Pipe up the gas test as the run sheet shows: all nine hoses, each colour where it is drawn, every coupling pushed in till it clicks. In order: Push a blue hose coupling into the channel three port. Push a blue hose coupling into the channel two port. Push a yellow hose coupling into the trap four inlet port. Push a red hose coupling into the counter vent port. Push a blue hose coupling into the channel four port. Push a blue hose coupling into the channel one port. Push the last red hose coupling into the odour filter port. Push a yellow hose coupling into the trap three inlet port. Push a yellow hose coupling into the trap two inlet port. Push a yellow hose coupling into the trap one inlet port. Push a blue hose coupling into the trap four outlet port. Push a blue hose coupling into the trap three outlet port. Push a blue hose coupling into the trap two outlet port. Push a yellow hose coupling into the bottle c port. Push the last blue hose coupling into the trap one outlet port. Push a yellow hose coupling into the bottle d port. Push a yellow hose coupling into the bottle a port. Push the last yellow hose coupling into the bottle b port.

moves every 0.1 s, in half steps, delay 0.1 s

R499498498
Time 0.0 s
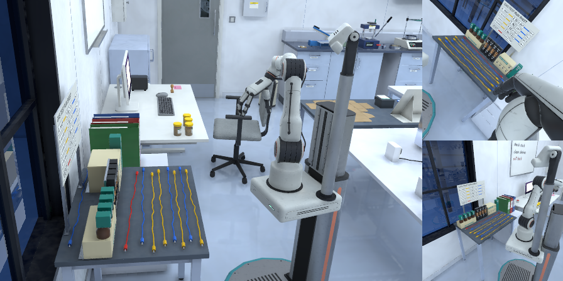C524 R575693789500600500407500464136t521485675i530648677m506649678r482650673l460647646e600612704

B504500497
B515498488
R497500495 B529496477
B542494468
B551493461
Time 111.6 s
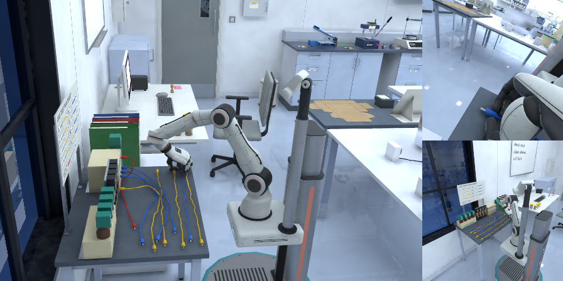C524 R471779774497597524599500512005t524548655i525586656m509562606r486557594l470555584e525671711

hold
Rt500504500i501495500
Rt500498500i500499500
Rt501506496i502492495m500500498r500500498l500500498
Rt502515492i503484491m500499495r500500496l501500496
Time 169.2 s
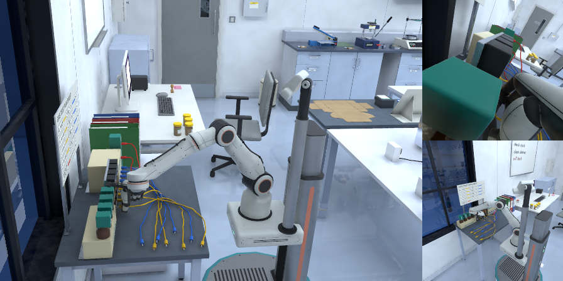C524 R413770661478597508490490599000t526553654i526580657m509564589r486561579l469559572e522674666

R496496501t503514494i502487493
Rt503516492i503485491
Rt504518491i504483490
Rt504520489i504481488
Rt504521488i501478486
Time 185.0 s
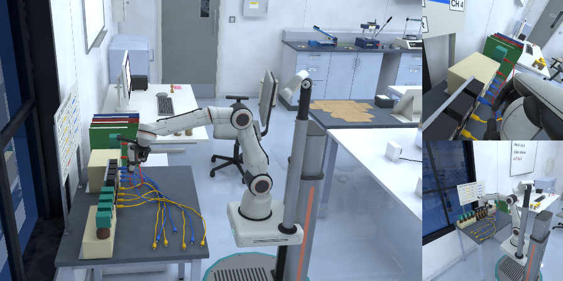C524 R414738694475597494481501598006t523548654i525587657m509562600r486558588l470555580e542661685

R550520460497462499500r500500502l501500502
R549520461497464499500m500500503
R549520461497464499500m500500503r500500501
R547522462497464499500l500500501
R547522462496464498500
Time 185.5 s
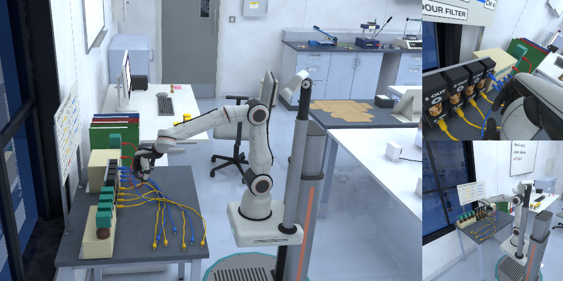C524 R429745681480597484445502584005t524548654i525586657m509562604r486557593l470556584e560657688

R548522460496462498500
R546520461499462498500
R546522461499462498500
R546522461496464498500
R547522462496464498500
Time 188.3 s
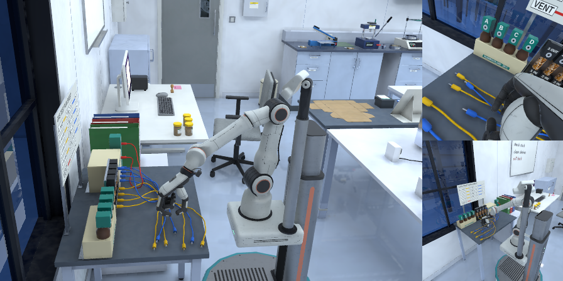C524 R471767642513597477402509482005t524548654i525586657m509562605r486557594l470556585e584658695

R503508486
R505520471
R507530460
R508534457
R507534467
R504532481
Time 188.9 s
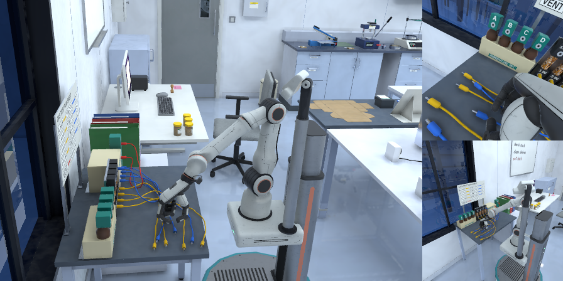C524 R473773634513597478402509482005t524548654i525586657m509562605r486557594l470556585e578657694

R501526494
R500520500500500500500
R501510502
hold
hold
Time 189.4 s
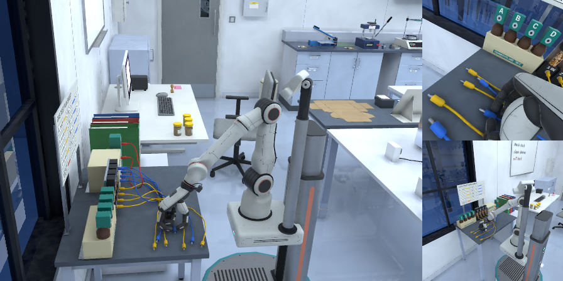C524 R473779632513597478402509482005t524548654i525586656m509562605r486557594l470556585e574656692

R503502501500500500500
hold
Rt500505500i500495500
hold
hold
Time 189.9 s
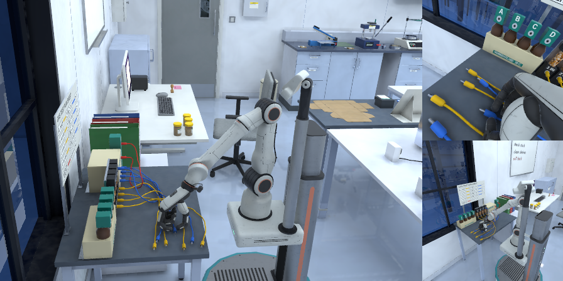C524 R473779632512597478402508482003t524549654i525585657m509562605r486557594l470556585e574657692

Rt500499500i500499500
Rt501507496i501492496m500500498r500501498l501500498
Rt502516492i503484491m500499495r500500496l501500496
Rt503522488i504478487r500500496
R501502502m500500495r500500496l501501496
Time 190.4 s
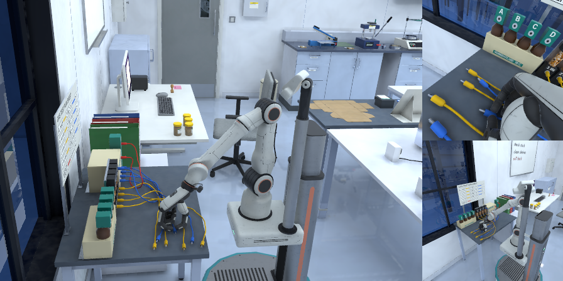C524 R473779632512597478402508482000t524553653i526581655m509562602r486557591l470556583e574657692

R501492502i504479488m500500495r500500496l501501496
R499470503500502500500m500500496r500501496
R490456514500510500500t502520490i502481489m500500496r500501496l500501497
R477456531499522503500i504480488m500500496r499501496l500501497
R467462545501530504500t503521488i504479487m500500496r499501496l500501497
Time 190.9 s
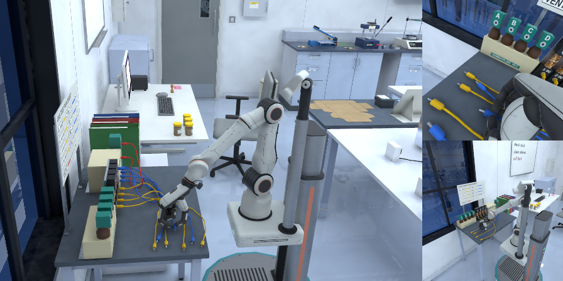C524 R472774633511597477401508486000t524554654i526580656m509561595r487558585l470557577e577657694

R463466550501534504500m500501497l500501497
R462470551501536504500t503521488m500502498r500502498
R462472551502538503500
R460472552503538505500m500501499r500502499l500501499
R462472551503538505500
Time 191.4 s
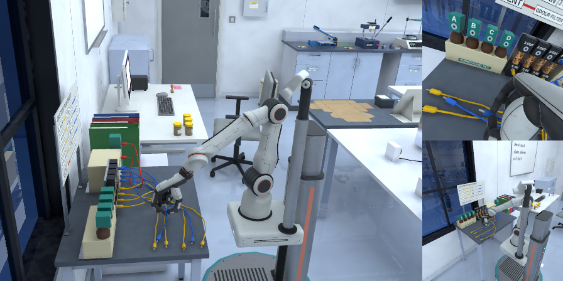C524 R463766644502597474401505514000t524554654i526580656m509563590r486559581l469559573e582657695

R463472550505538504500
R462472548505538504500
R464474547505536504500
R466474546505536504500
R466474543505538504500
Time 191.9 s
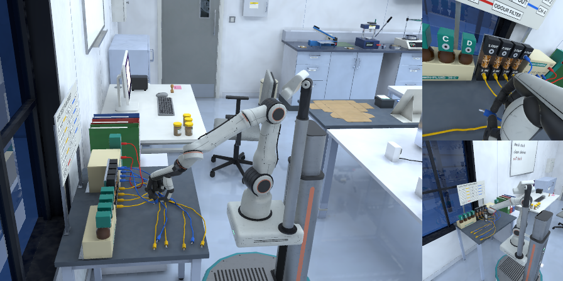C524 R452759657490597477412502547000t524554654i526580656m509564589r486560580l469560572e579657694

R466474543505538504500
R466476543505538504500
R466476543507538503500
R467478541507538503500
R468478540507538503500
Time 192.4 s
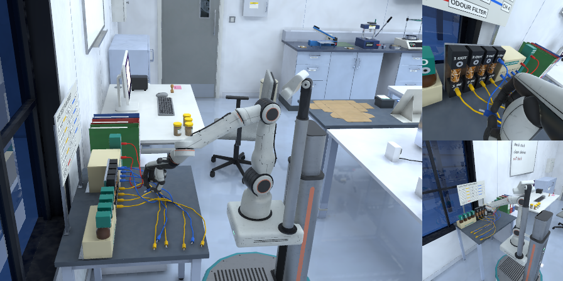C524 R442751671479597487436497577000t524554654i526580656m509564589r486560580l469560572e572656691

R468478540507538503500
R467478541507538503500
R467478541506538501500
R467478541506538501500
R461480535506532501500
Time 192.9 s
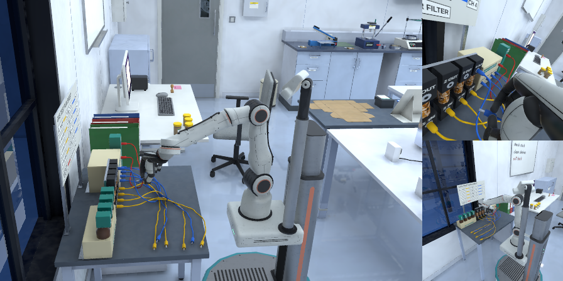C524 R433745683474597499467492594000t524554654i526580656m509564589r486560580l469560572e558657686

R445484526504526499500
R440490515503518501500
R448496505503510501500
R468498499
R486498500
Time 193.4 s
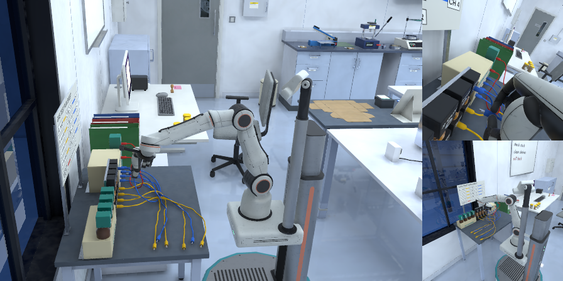C524 R419741689475597507488490599000t524554654i526580656m509564589r486560580l469560572e541662681

hold
R503498501t503519489i504480488m500501499r499501499
Rt502515492i503484491m500501498r499502498l500500499
Rt501511494i502488493m500501497r499501497l500501498
Rt501509496i502490495m500500499r500501498
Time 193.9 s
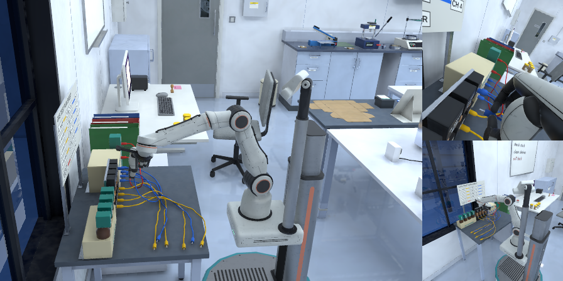C524 R417741688475596508488489599000t524554654i526580656m509564589r486561580l469560572e539662681

R503496501r500501500l501500500
Rm500499501r500500501l501499501
Rm500500501
Rm500500501
Rl501500501
R501498502
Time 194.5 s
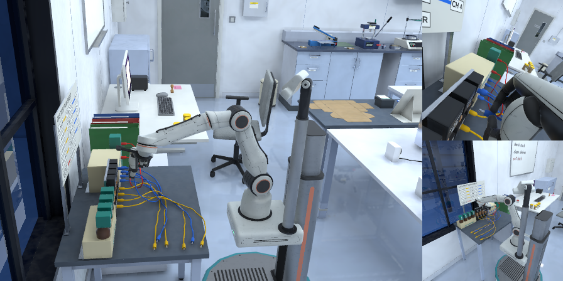C524 R417741688475596508488489599000t524553654i526580656m509564588r486561579l468560571e540662681

R491500501498504501500
R481500500498508501500
R477502498498508501500t501510495i502489494m500500501
R479500497499504503500t501513494i502487493
R483498499t501515492i502485491
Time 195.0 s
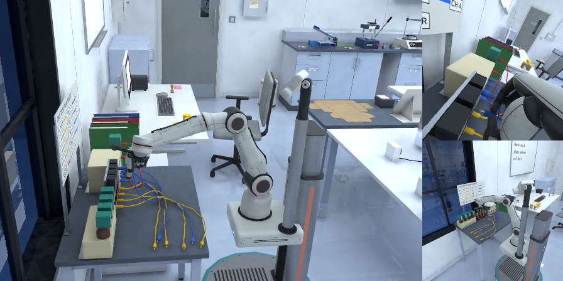C524 R413742688474596508493490599000t524553654i527580656m509564589r486562579l469560572e535664680

R486498500t502517491i503483490
R487498499t503518490i504482489
R489498498t502514493i503485492m500500499
R493498500t501510495i502489494m500500498r500501499l500500499
Rt501511494i502488493m500500499r500500499
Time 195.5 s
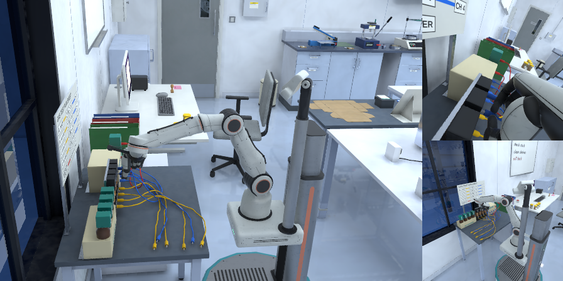C524 R409741687474596508493490599000t524553654i526580656m509564589r486562579l469560572e531666679

Rt502514493i503486492
Rt502516492i503484491m500500501l501500501
Rt503519490i504481488r500500501
R496498501500502500500t504521488i505479486
R490498499
R484498498500506500500
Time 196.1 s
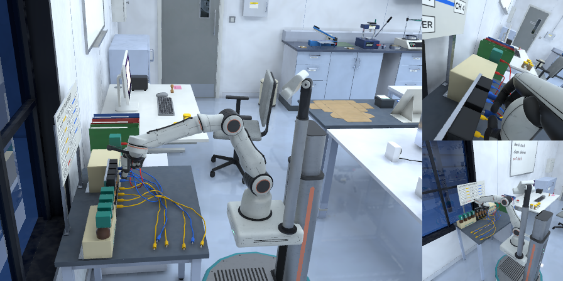C524 R409742687474596508494490599000t523553654i526580656m509564588r486561579l469560572e531667679

R484498498500510500500
R482498498500508500500
R479498497500506500500
R477498498
R481498500
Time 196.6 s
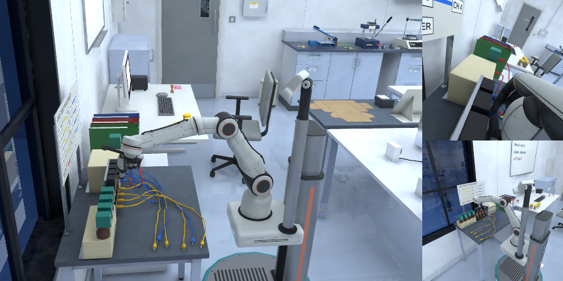C524 R406742687474596510501490600000t520554653i526581656m509564589r486561579l469560572e525670677

hold
hold
hold
R491500501t504510495i502488494
R496500501t501500500i500499500
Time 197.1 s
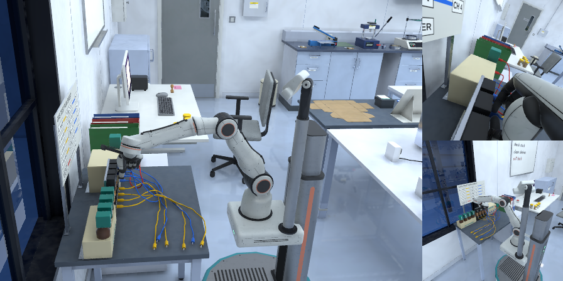C524 R405741687474596510501490600000t518555653i526581657m509564589r486561579l469560572e524670677

R501498502t500499500i500501500
R506500501t501498500i500502500
R508500502t500498500i500502500
R508494502t500497500i500503500
R513480498t500497500i500503500
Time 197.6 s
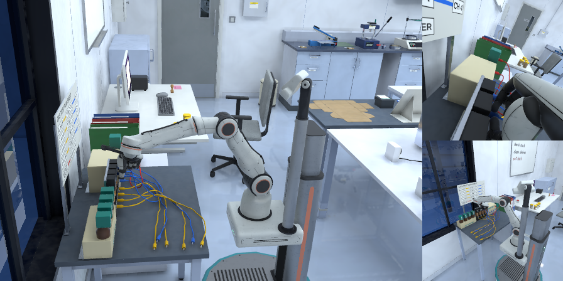C524 R405741687474596510501490599000t518552653i526583657m509564589r486561579l469560572e525670677

R521472496500498500500t501498501i499502500m500499504r500499502l500499502
R534476483500488500500t504498501m500499508r500500505l502496504
R544490469499478498500t505498501m500499508r500498505l501498505
R549506458497472499500m499500509r500495506l501498508
R548522452497466499500t502499501m499501505r500496506
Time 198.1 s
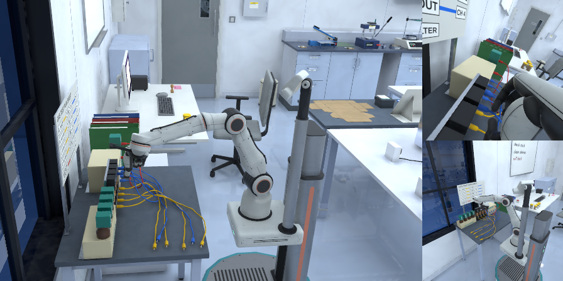C524 R412737683474596507492490599005t522548654i525586657m509563596r486560584l469557576e534665678

R547528451497464499500m500500503r500498505l501499506
R548526450496464498500m500500503l500500503
R548524452496466498500r500500503l500500502
R548526452496466498500m500500503
R548528450496464498500r500501502
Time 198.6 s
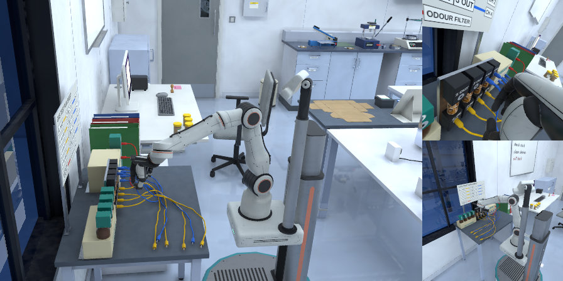C524 R426745667474597496457492590006t524547655i525586657m509563603r486556592l469556584e551659682

R548528450496464498500m500499502
R547528451496464498500
R545526452496464498500
R547526451495464496500
R547526451496466498500
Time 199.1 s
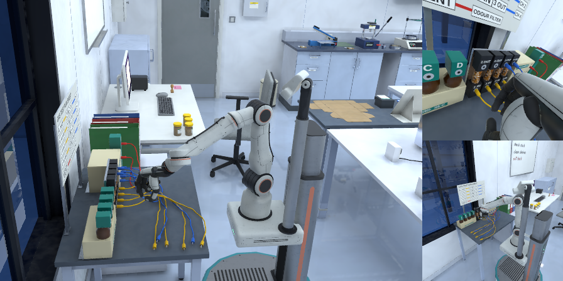C524 R439753652479597486429495571005t524547655i525586657m509561605r486557593l469556585e563657687

R545526452496466498500
R546528449498464497500
R544528450498464497500
R544528450498464497500
R543526453497466495500
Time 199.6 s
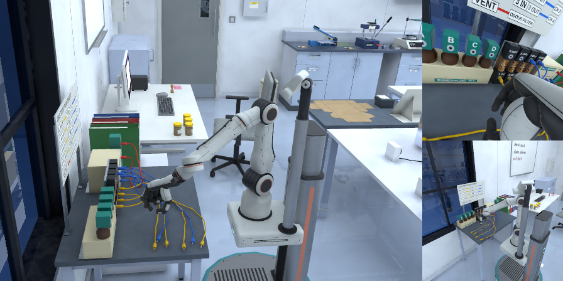C524 R451761637487597479410497544005t524547655i525586657m509561605r486557593l469556585e570656690

R540524455497468495500
R529516464496474498500
R519510478497482499500
R511504491
R503502498499498498500
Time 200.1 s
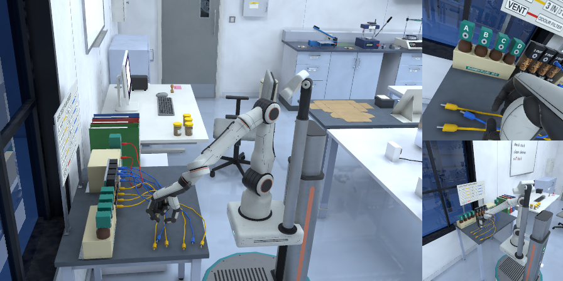C524 R460767627494597476402500522005t524547655i525586657m509561605r486557593l469556585e572656692

hold
hold
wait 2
R499498503
hold
hold
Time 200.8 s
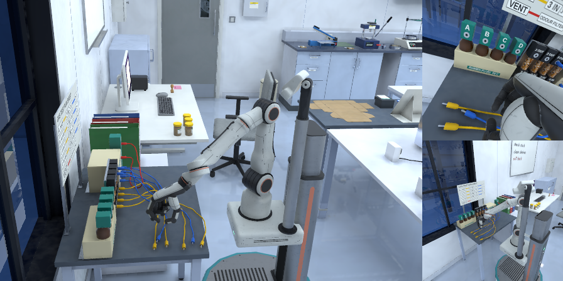C524 R460767627495597476402500522005t524547655i525586657m509561605r486557593l469556585e572656692

hold
R496510486500498500500
R493522471
R493530459500498500500
R492532455501498502500
R494534466501498502500
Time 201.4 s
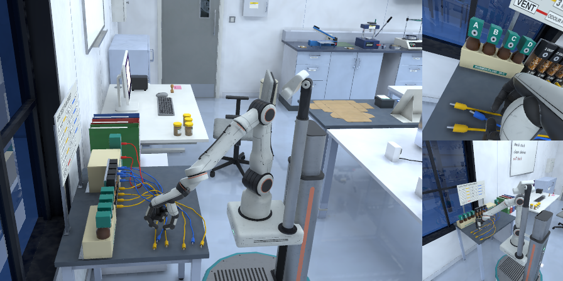C524 R459771622496597476402501520005t524547655i525586657m509561605r486557593l469556585e567657688

R497532481
R498526494
R500522500
hold
R504506502
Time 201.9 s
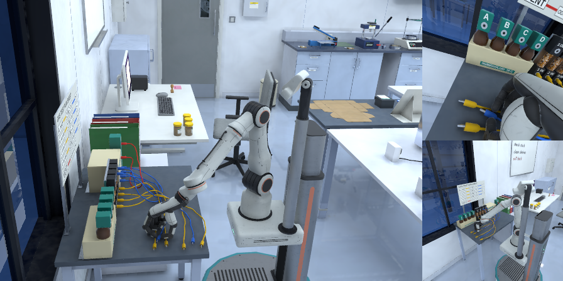C524 R457779616495597477402500519005t524547655i525586656m509561605r486557593l469556585e560657682

hold
Ri500500501
Rt500503500i500498501
Rt500505500i500496501
Ri500501501
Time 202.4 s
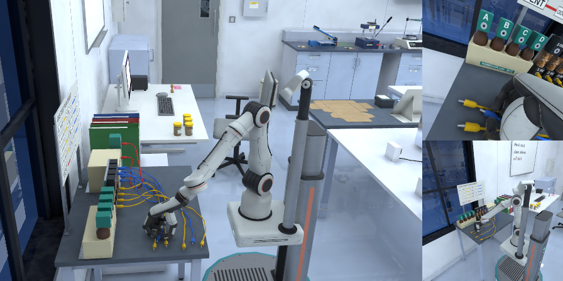C524 R457779616495597476402499519003t524549655i525585656m509561605r486557593l469556585e560657682

Rt500504500
Rt500503500i500502500
Rt500503500
Rt500503500
Rt500499500
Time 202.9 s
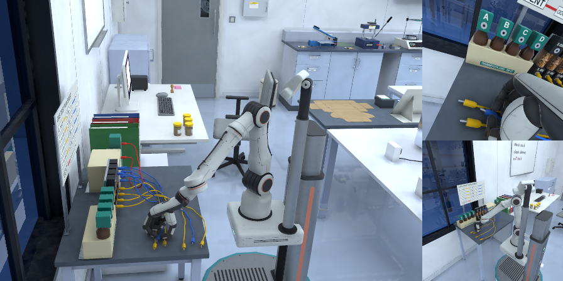C524 R458779616495597476402499520000t525554655i526586655m509562605r486557593l469556585e560657682

R501502502t500502498i500497500m500500499r500500499l501500499
R501486504m500500497r500501498l501500498
R498468508499502498500r500501497l500500497
R489454526500514500500t500502499i500498499m500500497
R480452546501524502500t500503499i500497499r500500498
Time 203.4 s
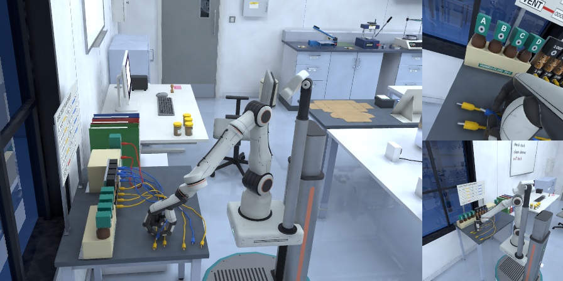C524 R457775617495597476402500521000t525555654i526584656m509562602r486558591l470556582e562657684

R474456560501530502500t500504499m500500498l501501498
R470462565501534502500i501496498r499500498
R469464563502536503500t501505498i501495498m500500498
R470466565502536503500t501506497l500500499
R472468563504536502500t501507497i501494498r500501499
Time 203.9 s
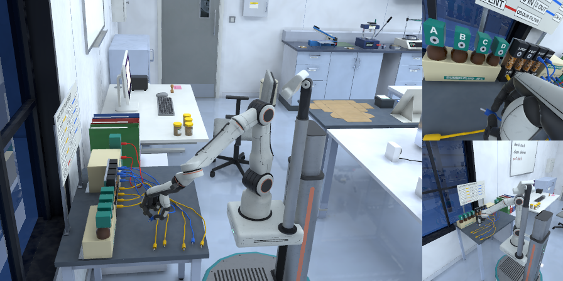C524 R450765632487597479411498547000t525555654i526584656m509562600r486558589l470557580e565657687

R473468561504536502500i501493497m500500499
R472468559504536502500t500508496r500501499l501500499
R473468558504536502500t500509496i501492496m500501499r500500499
R473468558504536502500
R472468556504536502500t501510495i502491496m500500499r500500498l500501499
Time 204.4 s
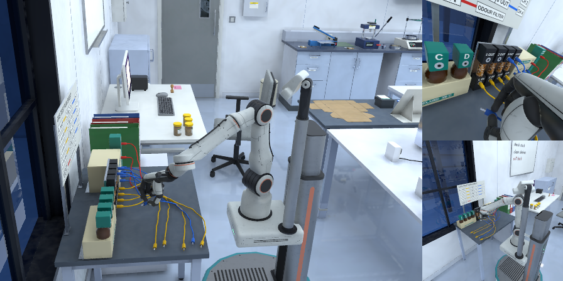C524 R441755650478597487434495575000t525556654i525584656m509562598r486558587l470557579e563657686

R473472553506536501500t501511494i502490495m500500499
R476472554506536501500
R476472554506536501500t502512494i502489495m500500498r500501499l501500499
R473470553504536502500
R473472551504534502500t502513493i502488494
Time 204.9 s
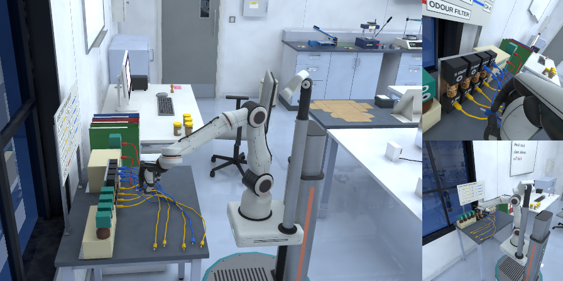C524 R434747665475597498463493592000t525556655i526584656m509562596r486559585l470557577e556658683

R471472550506534501500t501514492i502487493r500500499l500500499
R458478539504528499500
R445484526503520501500t502515492i503486493m500501499r500501498
R448492512503512501500
R459496503t502516491i502485492m500500498l501501499
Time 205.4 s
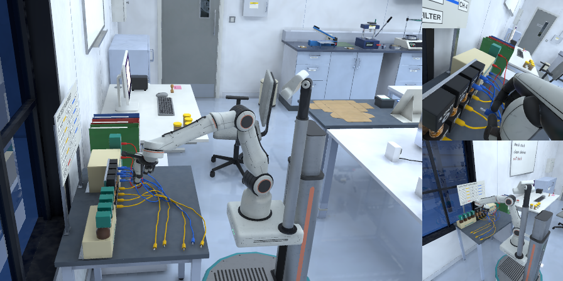C524 R424742675475597506486491598000t525556655i526584656m509563595r486559584l469557576e543661679

R478498500
Rt502517490i502484491r499500499
hold
Rt503518490i504483491m500501499l500500499
hold
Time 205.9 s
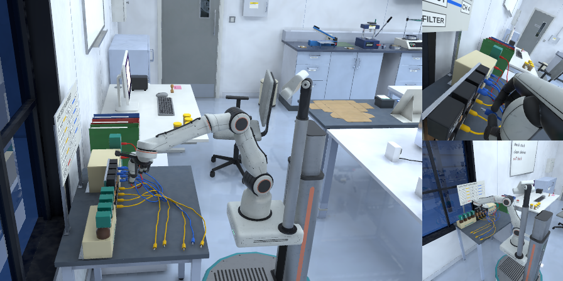C524 R419741675475597507488489599000t525556655i525583656m509563593r486560583l469558575e538664677

Rt502519489i503482490r500501499
hold
R503498501t502520488i502481489m500500499r500501498l500500499
hold
Rt504521487i504480488m500500498
